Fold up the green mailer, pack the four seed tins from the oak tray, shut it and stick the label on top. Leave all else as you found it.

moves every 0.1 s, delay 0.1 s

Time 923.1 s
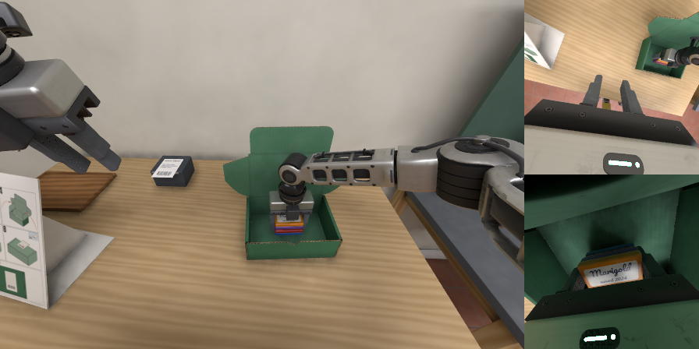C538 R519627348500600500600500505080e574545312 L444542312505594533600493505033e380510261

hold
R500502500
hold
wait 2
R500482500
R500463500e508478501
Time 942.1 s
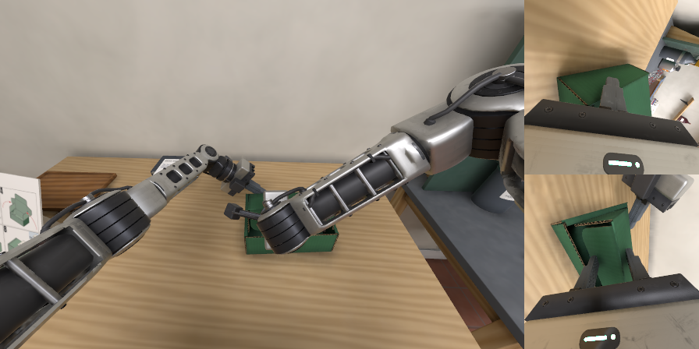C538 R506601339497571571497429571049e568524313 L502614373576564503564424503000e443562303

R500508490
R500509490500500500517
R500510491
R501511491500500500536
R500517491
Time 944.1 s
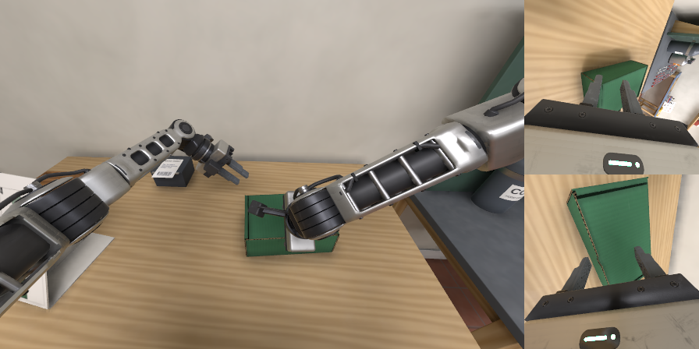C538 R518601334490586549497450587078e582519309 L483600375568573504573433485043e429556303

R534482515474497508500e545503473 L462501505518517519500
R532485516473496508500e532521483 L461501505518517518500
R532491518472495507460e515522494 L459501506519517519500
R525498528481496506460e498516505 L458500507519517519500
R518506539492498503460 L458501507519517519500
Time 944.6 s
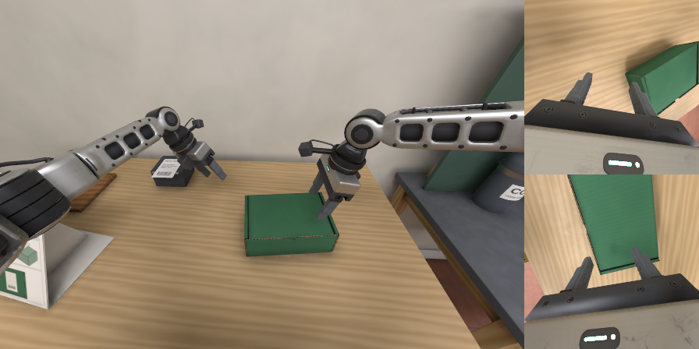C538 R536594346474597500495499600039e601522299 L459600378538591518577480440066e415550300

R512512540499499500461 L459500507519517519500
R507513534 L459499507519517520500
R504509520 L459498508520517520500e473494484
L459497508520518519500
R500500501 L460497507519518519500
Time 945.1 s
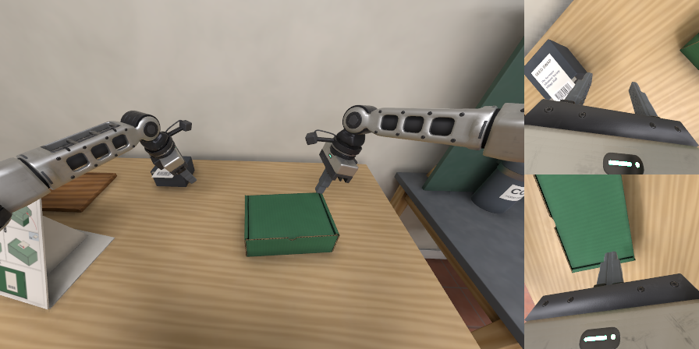C538 R540599360474597498494500600000e595528304 L436599382514589543551531420066e401548292

L460498507519517519500
L461497508519517519500
L461496508519517519500
L466496506517515517500
L474497505514512513500
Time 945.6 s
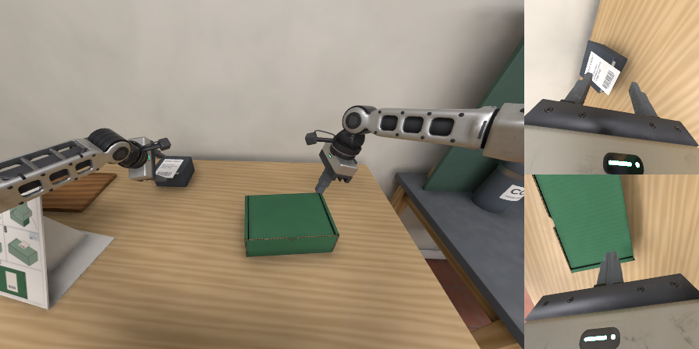C538 R540598361474597499494499600000e595528304 L415597386502572569507569428066e389549281

L485498503508507507500
L495499501503502503500
hold
hold
L499507505
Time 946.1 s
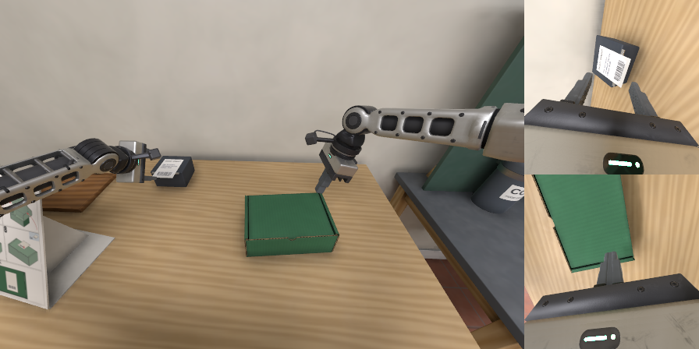C538 R540598361474597499494499600000e595528304 L412597387502567574498574433066e387549278

L498514510
L498518512
L498518514
L499518515500501500500
L500517515
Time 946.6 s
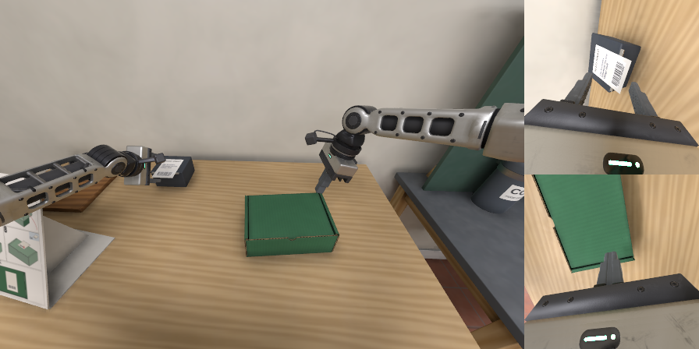C538 R540598361474597499494499600000e595528304 L411606394503567574497574433066e394553284

L500513512
L500508509
L499504505
hold
hold
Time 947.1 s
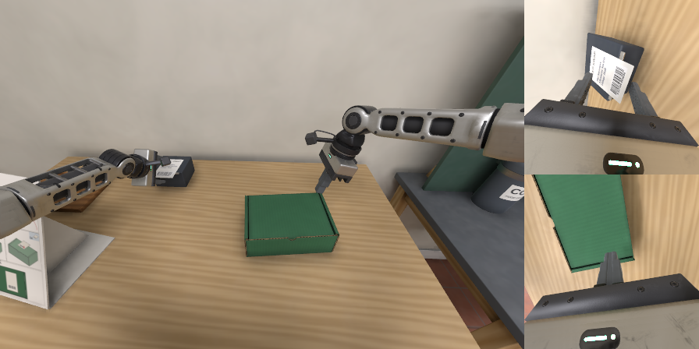C538 R540598361474597499494499600000e595528304 L410610398503567574497574433066e398555288

L500499500500499500460
L500500500500499500460
L501499501501500500460
L501499503501501499474
hold
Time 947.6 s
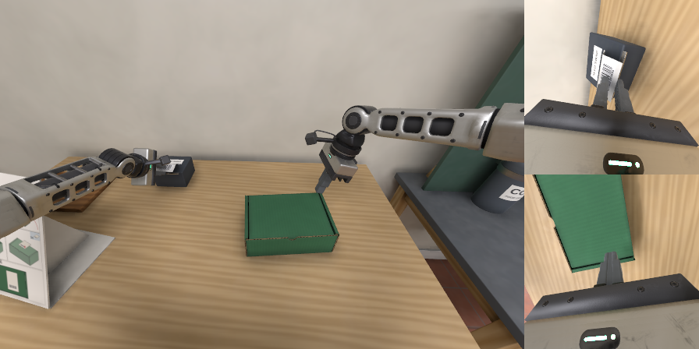C538 R540598361474597499494499600000e594528304 L411609398503566575498575434000e398555288

L500504501499500500500
L500500500
hold
hold
L499488495e492489497
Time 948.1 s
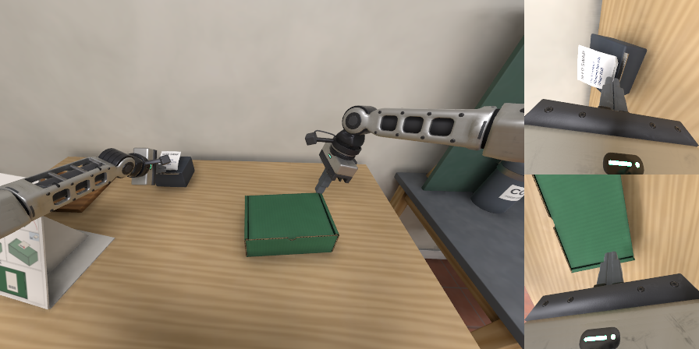C538 R540598361474597499494499600000e595528304 L411608398503566575498575434000e398555288

L499469493
L500450495
L505445495
L518452491
L534465486500499500500
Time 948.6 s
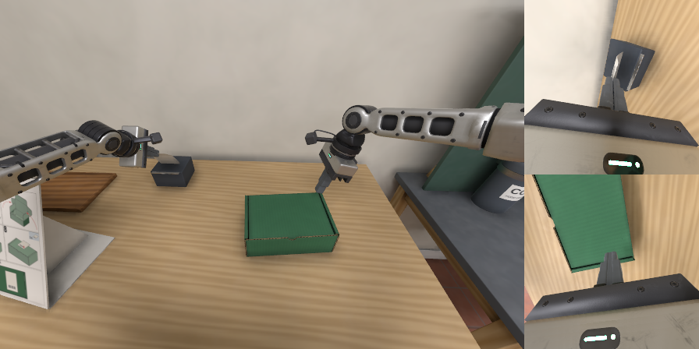C538 R540598361474597499494499600000e595528304 L414585394503567574498574433000e392544285

L546483482
L552496479500498500500
L555502478e509501509
L556503479500499500500e513502512
L555502479500499500500e517503515
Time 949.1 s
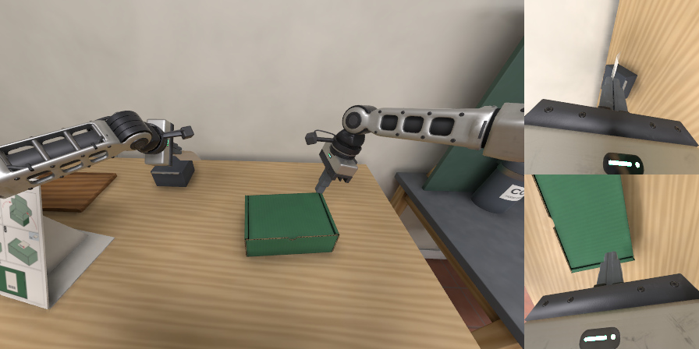C538 R540598361474597499494499600000e595528304 L442581384500567575499575433000e395544288

L555503478499498500500
L554502478
L555502478500499500500
L555503478500499500500
L555503478500499500500
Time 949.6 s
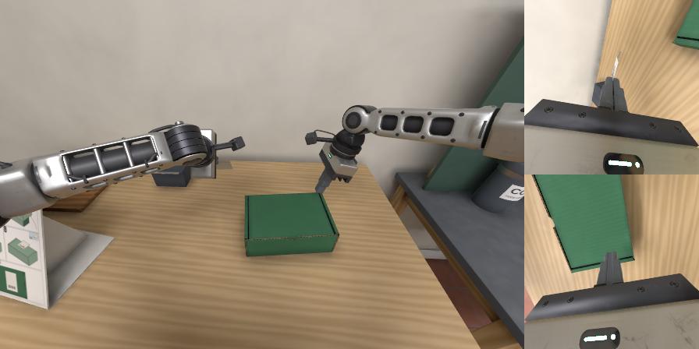C538 R540598361474597499494499600000e595528304 L472582372498567574501574433000e409547298

L555502478500498500500e540504518
L555502478e545502517
L555502478500499500500e547502514
L554502478500499500500
L554502478500499500500
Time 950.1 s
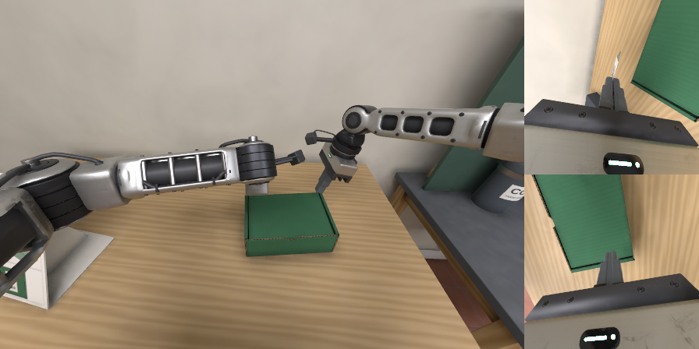C538 R540598361474597499494499600000e595528304 L502584360496567574503575433000e433549306

L553502478500499500500
L546502481500499500500
L535501486500499500500
L519501493
hold
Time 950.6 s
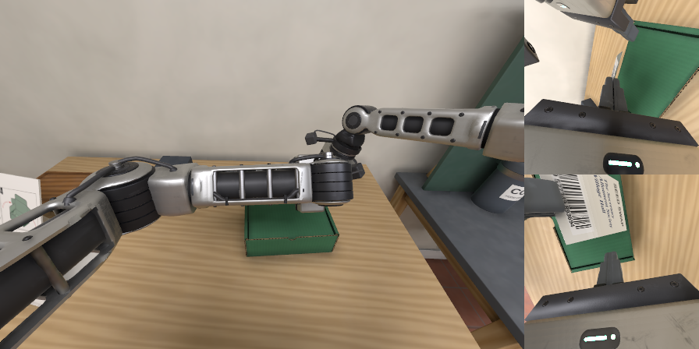C538 R540598361474597499494499600000e594528304 L523584352494567574504575434000e454551306

L500500500
hold
L500502500
L500512500
L499523498500499500500
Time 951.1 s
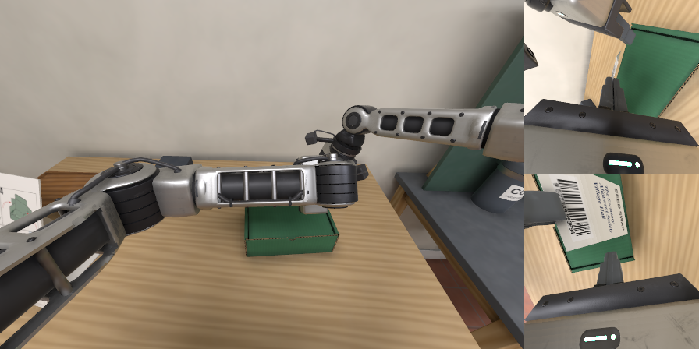C538 R540598361474597499494499600000e595528304 L523587352495567574504575434000e454552306

L500526491
L501525483e501510497
L501524482e501510497
R498500500 L501523485
R489503500 L501520490
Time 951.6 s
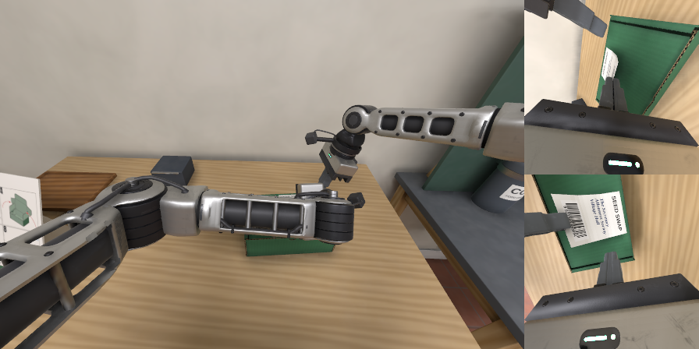C538 R540598361474597499494499600000e595528304 L524600345494566574505575434000e455558304

R478506500 L500517493
R470509499499499500500e480502511 L500512496
R467510499e478503511 L500507498
R471510499e480502509
R478508499e486504506
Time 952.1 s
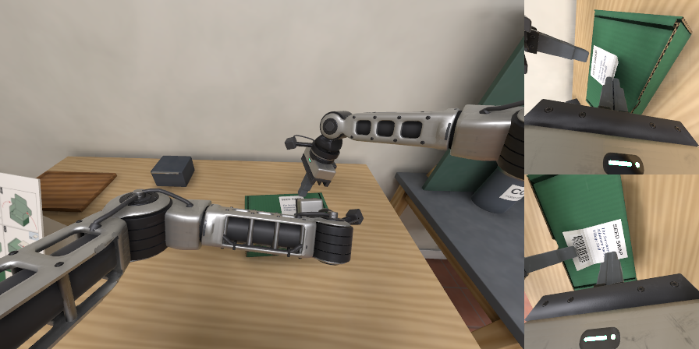C538 R525603360474597498493501600000e585529309 L524605343494566574505575434000e455561303

R488504500e492501503
Re497499501
hold
hold
hold
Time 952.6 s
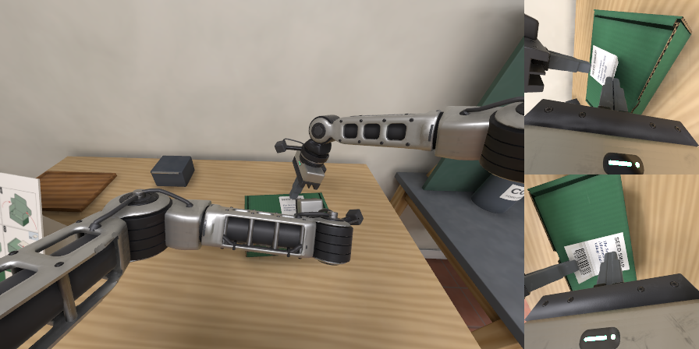C538 R522604360474597498493500600000e582530310 L524605343494567574505575434000e455561303

hold
L499499496499503500500
L497498492500505500500
L497499493500504500500
L499502495
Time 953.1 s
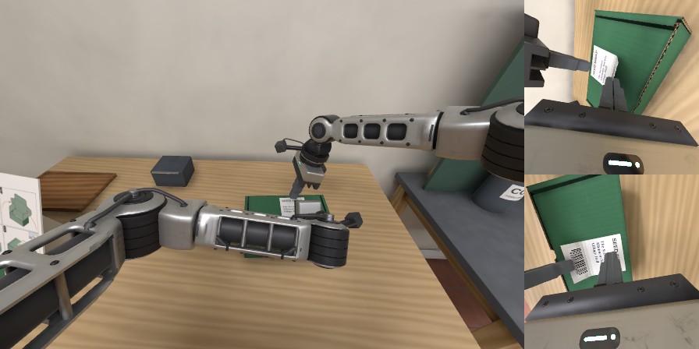C538 R522604360474597498493500600000e583530310 L523605340498567574501575433000e453561303

hold
hold
hold
R517494497501502500500
R534489494501503500500 L500497500
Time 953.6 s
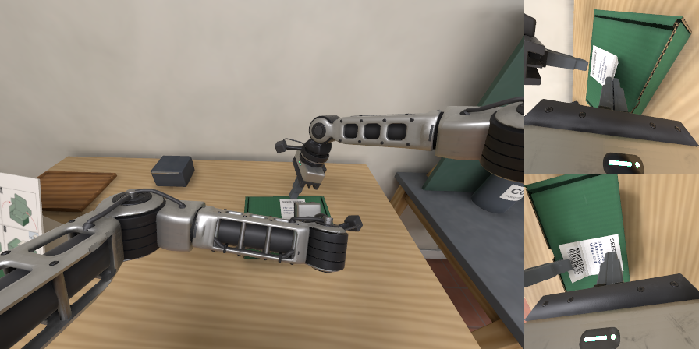C538 R525603359474597499494500600000e585529309 L523605340498567574501574433000e453561303

R542487492500504500500 L500482505500502500500
R538488492499504500500 L500466510500504500500
R523492496 L498460510500505500500
R508498499 L497464506500504500500
R500500500500500500500 L497478503
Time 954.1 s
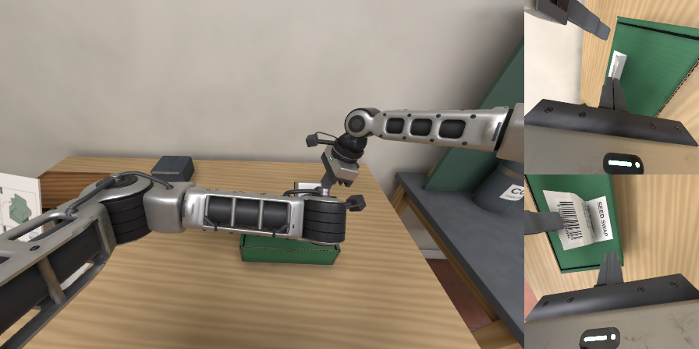C538 R540598357474597500499500600000e597527302 L522590343503567574497574433000e449554306

L499492501500501500500
hold
hold
L500506500
L500511498
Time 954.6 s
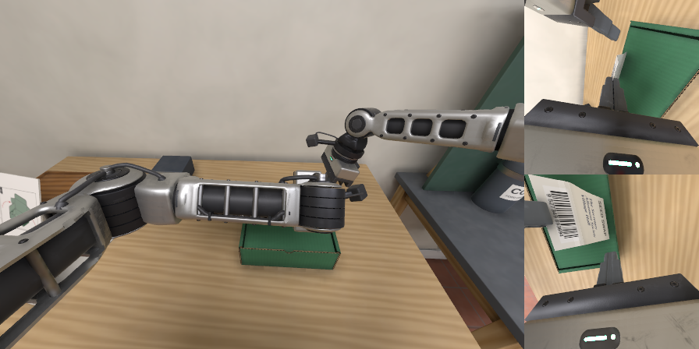C538 R540598357474597500499500600000e597527302 L522589343504567574496574433000e448553306

L500517490
L500522483e501509497
L500524482
R498501500 L500523486
R490503500 L500520490
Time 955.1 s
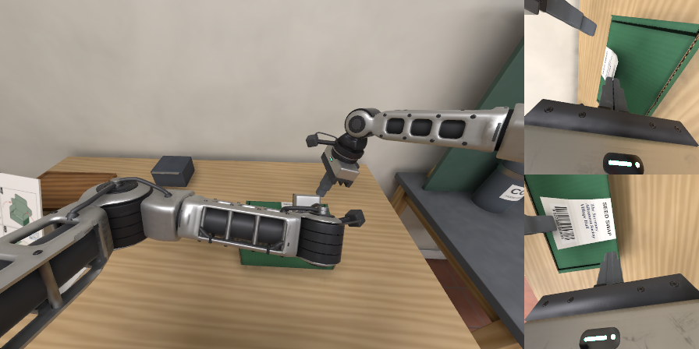C538 R539598357474597500499500600000e597527302 L522600336503567574496574433000e449559304

R480506500e487499508 L500517493
R471509500 L500512496
R468510500 L500507498
R471509500
R478508500 L500501499
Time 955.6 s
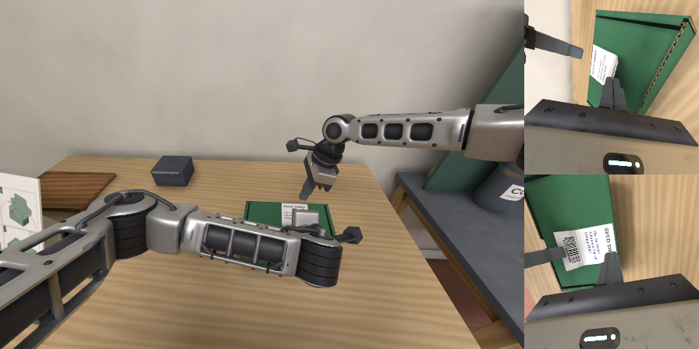C538 R525603357474597500499500600000e588528308 L522605334503567574497574433000e449562303

R488504500
hold
R500500500
hold
R503499499
R517494492500502500500
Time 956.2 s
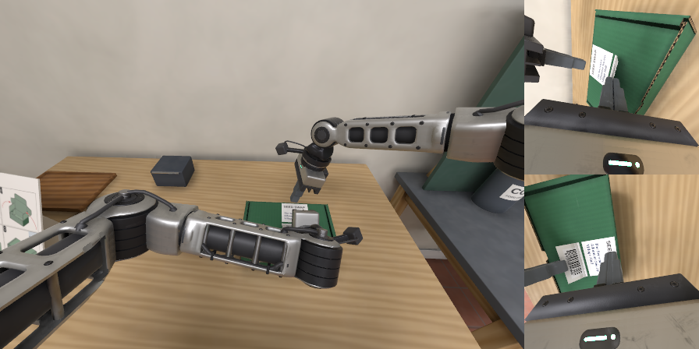C538 R522604357474597500499500600000e586529308 L522605334503567574496574433000e449562303

R533489485500504500500e531488483 L500498500
R540487482500504500500e537488477 L501489503500501500500
R537488482500503500500e534492476 L501478505500503500500
R523493489500502500500e519494485 L499471501500504500500
Re506498495 L497468496500504500500
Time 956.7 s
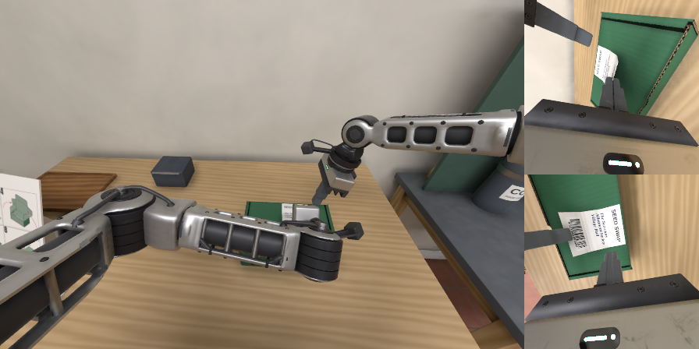C538 R539599349474597502505499600000e602524298 L522599335505567574495574433000e447558305

L496471493500503500500
R500500500 L497478491500502499500
L498489494500501500500
hold
hold
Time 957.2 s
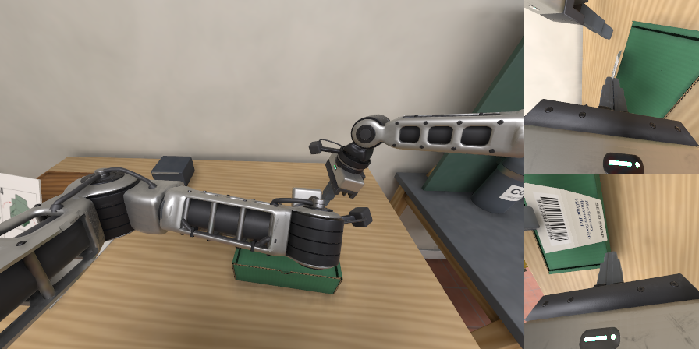C538 R540598349474597502505499600000e602524298 L521588332509567574492574433000e445554306

hold
L500505499
L500511498
L499517491
L499521484
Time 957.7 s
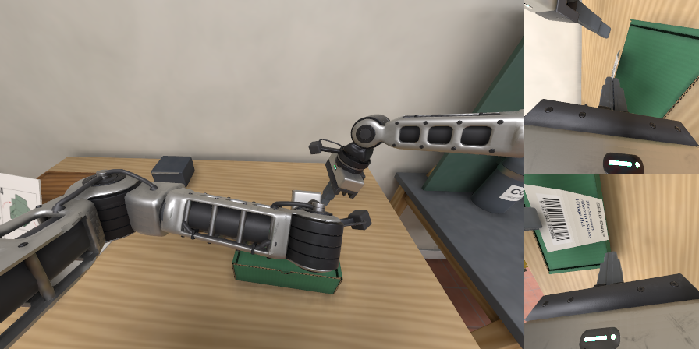C538 R540598349474597502505500600000e602524298 L521591331509567574492574433000e446556305

L499523482
R498501500 L499523485
R490503501 L499521489
R480506501 L500517493
R471509502 L500512496
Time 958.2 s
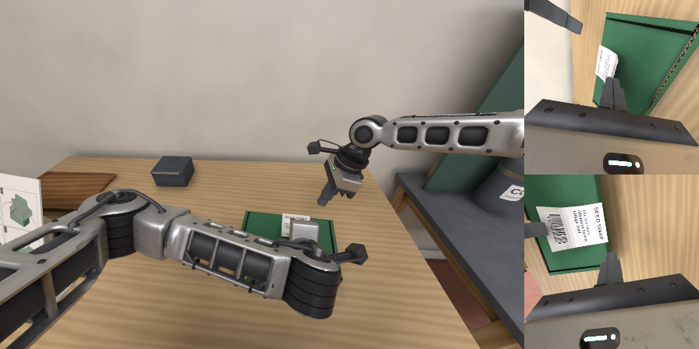C538 R537599349474597502505500600000e600525301 L520603324509567574492574433000e446563303

R467510502 L500507498
R471509502e479502513 L500503499
R479508502e481501511
R488504501
R496502500
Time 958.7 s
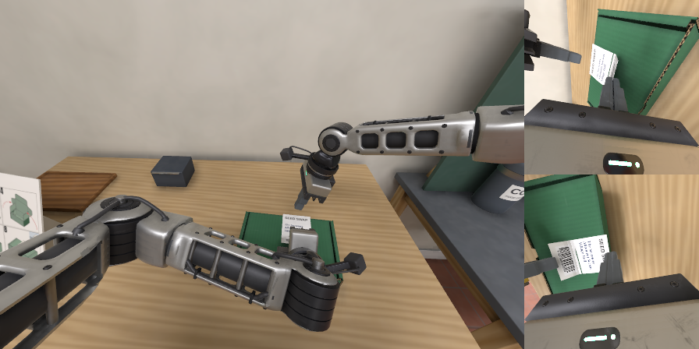C538 R523604350474597502505500600000e590526307 L520605323509567574492574434000e447564303

hold
hold
R507499492500501500500
R514499484500502500500
R520498478500503500500
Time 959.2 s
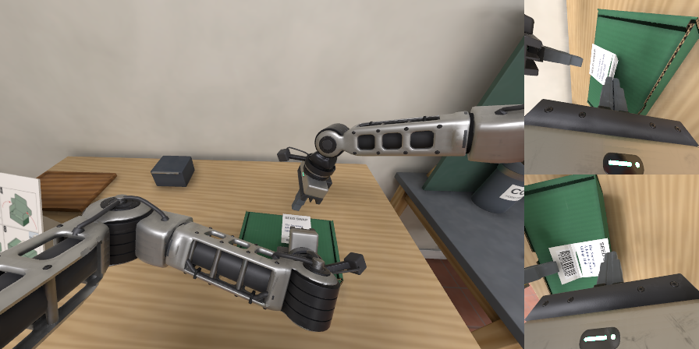C538 R524604347474597502506500600000e594525304 L521605323509567574492574434000e447564302

R521499475499504500500
R522499474499504500500
R522501475500503500500e524495480
R516507481500502500500
R508513490
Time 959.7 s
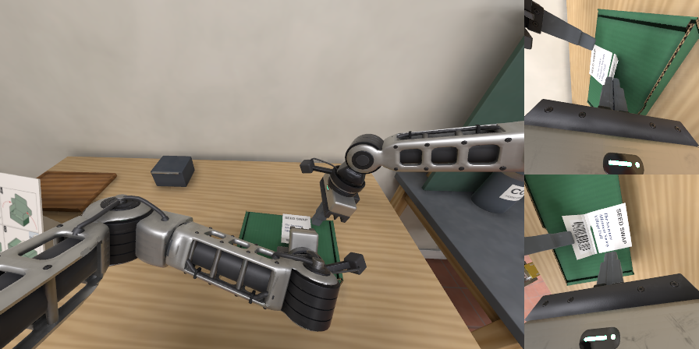C538 R536604335474597504513499599000e606524295 L520606323509567574492574434000e446564303

R504515496499501500500
R501512499
R500508500
R500506500
hold
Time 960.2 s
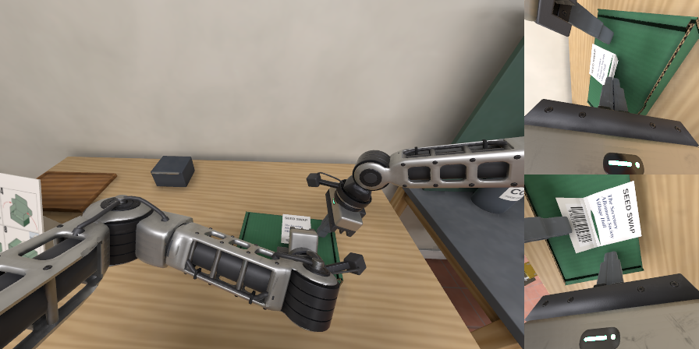C538 R537610333474597504514500599000e607527295 L520606323509567574492574434000e447564302

hold
L500501501
L500501502
hold
L501501503500500500510
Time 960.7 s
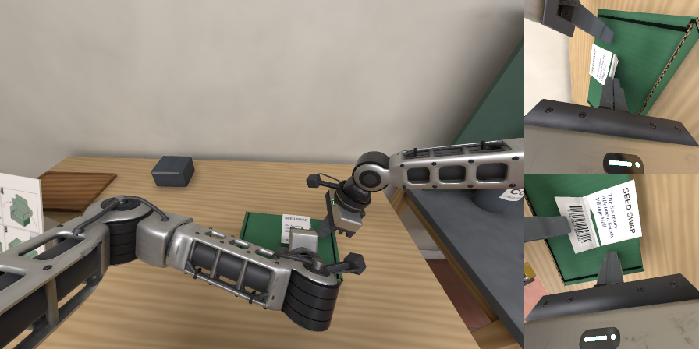C538 R537610333474597504514500599000e607527295 L521606323509567574492574434000e447564303

L501502504500500500508
L501502505
L501501506
L501501507
L501501506
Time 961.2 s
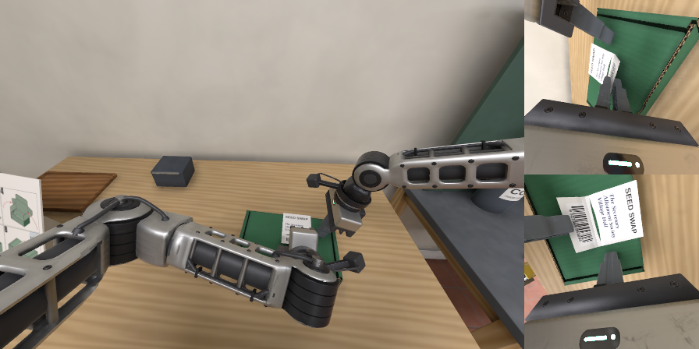C538 R537610333474597504514500599000e607527295 L521606325509567574492574434006e447564303

L500500504
L500500502
hold
hold
R499503499 L500500500500500500494
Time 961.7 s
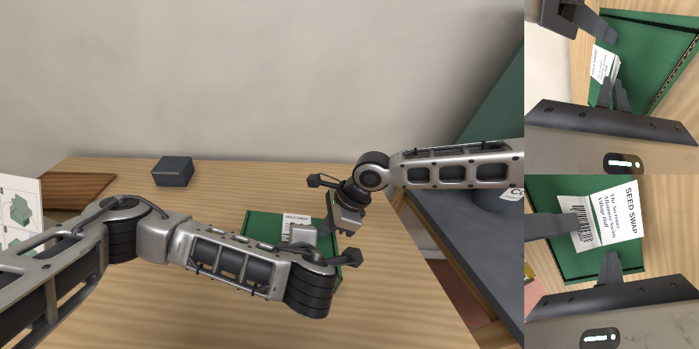C538 R537610333474597504514500599000e607527295 L521606326509567574492574434006e446564303

R499504499
hold
L500498501
L500492501e500494503
L501487502e500491504
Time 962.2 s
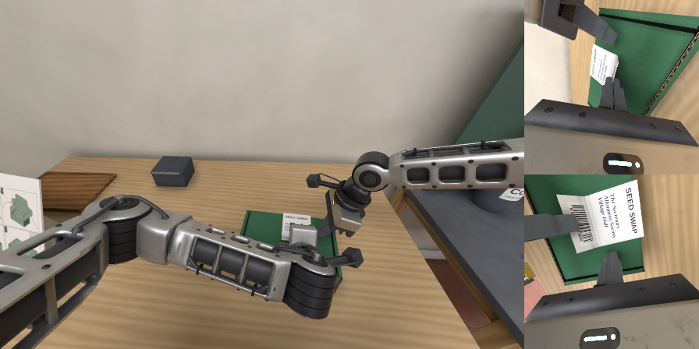C538 R537610333474597504514499599000e606527295 L521606326509567574492574434000e446564303

L501484504
L501484504
L500485500
L500487496
L500491494
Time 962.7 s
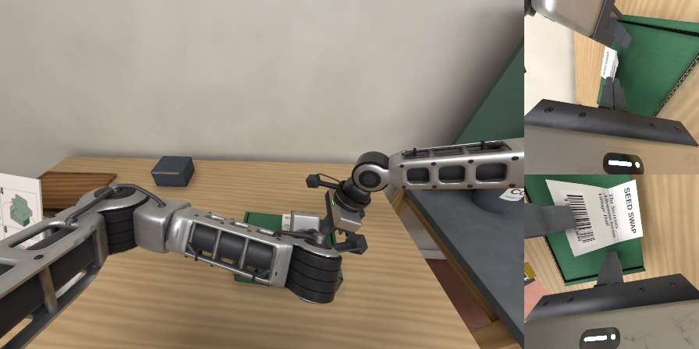C538 R537610333474597504514500599000e606527295 L521598327508567574492574434000e447559305

L499497493
L499500492
L499501491
L499501492
L499501494
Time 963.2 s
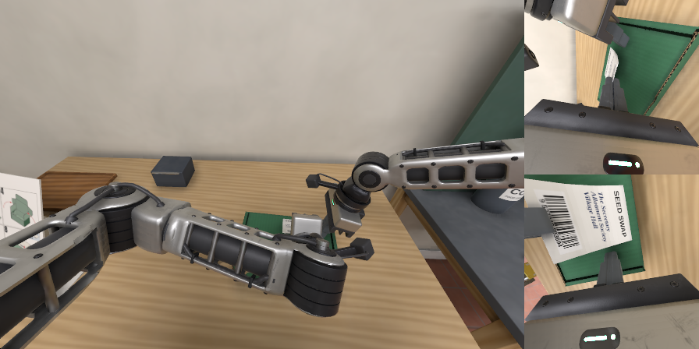C538 R537610333474596504514500599000e606527295 L521596322509567574492574434000e447559304

L499501497
hold
hold
hold
hold
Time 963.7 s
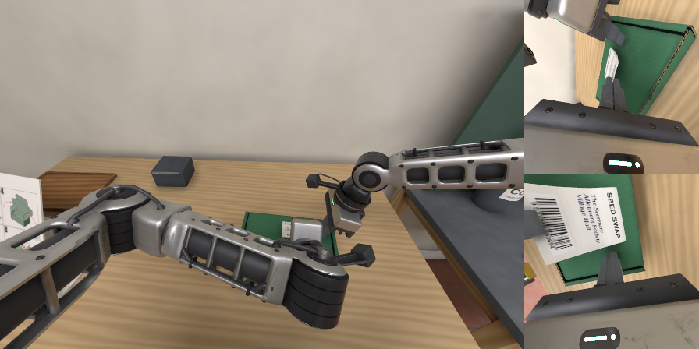C538 R537610333474596504514500599000e606527295 L520596321509567574492574434000e447560304

hold
hold
L501500501
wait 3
L500506498
L499512495
L499515494
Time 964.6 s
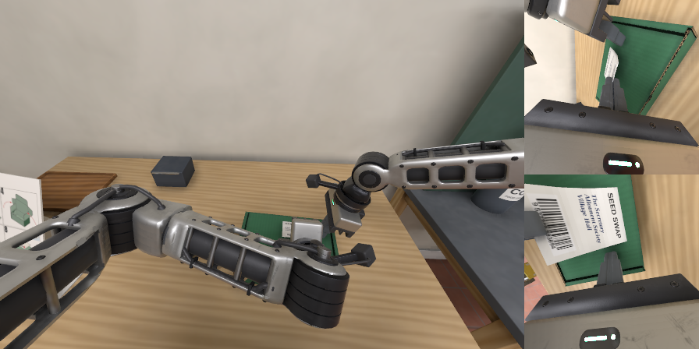C538 R537610333474596504514500599000e606527295 L520598321509567574492574434000e447561304

R500503501 L500515495
R497494502 L500513497
R492485503500499500500 L500511498
R479484507 L499508499
R469491510e475493519 L500505500
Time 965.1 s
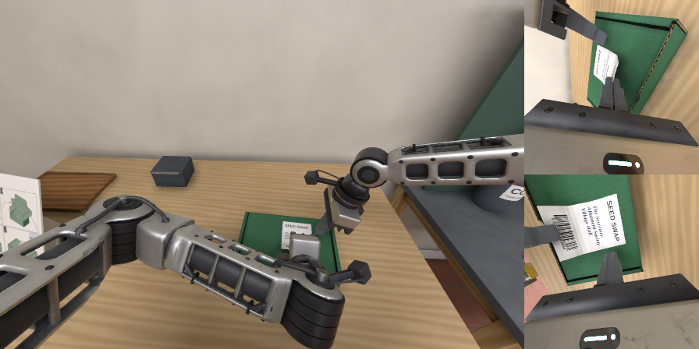C538 R534606334474597503513500599000e604525297 L520605318509567574492574434000e447564302

R469499509 L500503501e501499501
R476502507 Le501497501
R487501503
R496501501
R500501500500499500500
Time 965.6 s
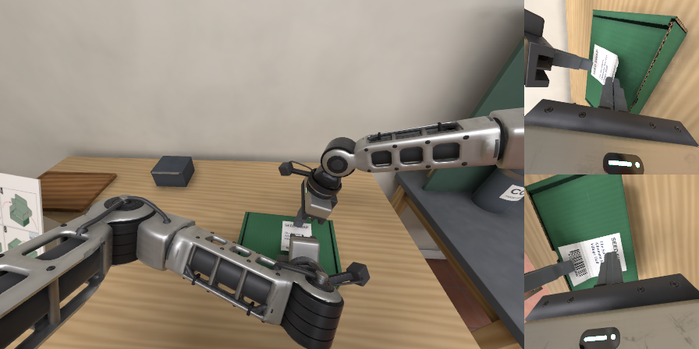C538 R522606337474597503513500599000e595524304 L520606319509567574492574434000e448564302

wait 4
L500500499
hold
hold
hold
R500505500500501500500
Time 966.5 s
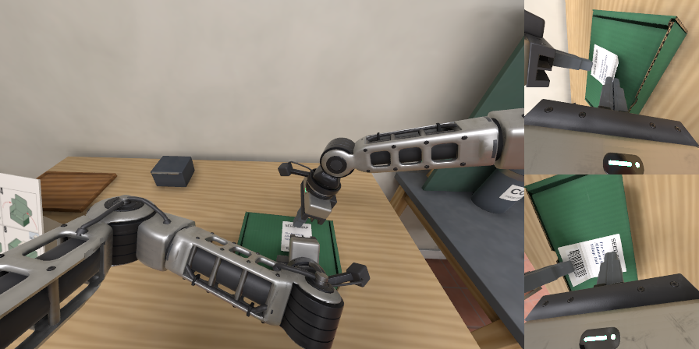C538 R522606337474597503512500599000e595524304 L520606318509567574492574434000e448564302

R501510501
R501512500
R500511500
R500509500 L500501499
R500509500
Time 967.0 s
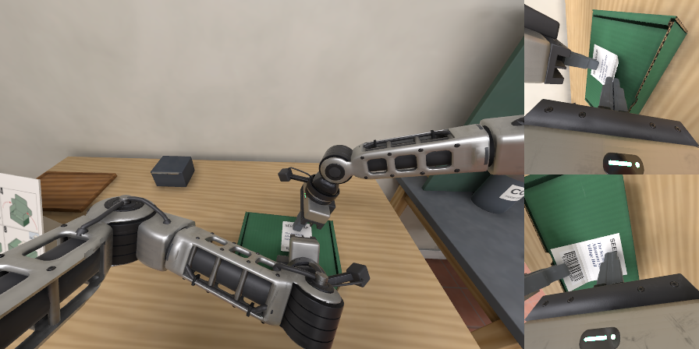C538 R522610337474597503513500599000e594527304 L520606319508567574492575434000e448564303

hold
L500501500499500500513
hold
hold
hold
